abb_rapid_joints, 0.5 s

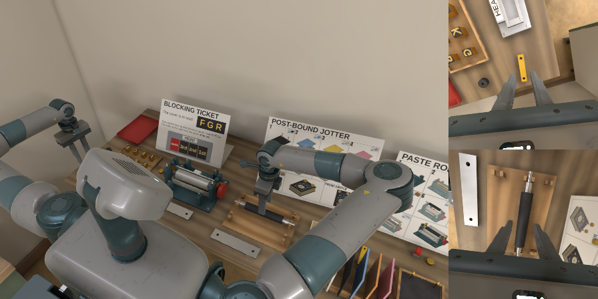R joints 102 30 -111 113 -86 72 -9, 537 -112 76, 0 0 -100, 100 0 0, 50. L joints 88 92 -94 94 -90 84 -97, 429 686 65, 0 0 -100, -98 17 0, 34. Torso joints 670. Base. Camera -123 -306 992, 64 35 -68, 46 -89 -2
T_ROB_R: MoveAbsJ [102.3,29.7,-111.0,113.4,-86.1,72.3,-8.8], vmax, fine, tool0;
T_ROB_R: g_MoveTo 50.1;
T_ROB_L: MoveAbsJ [87.8,91.8,-94.0,94.4,-90.3,83.6,-97.3], vmax, fine, tool0;
T_ROB_L: g_MoveTo 34.1;
Set_torso [670.2];
Set_base [0.0,0.0,0.0];

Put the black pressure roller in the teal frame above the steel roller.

T_ROB_R: MoveAbsJ [98.1,29.0,-112.8,112.6,-90.9,69.9,-8.2], vmax, fine, tool0;
Set_base [0.1,0.0,0.0];
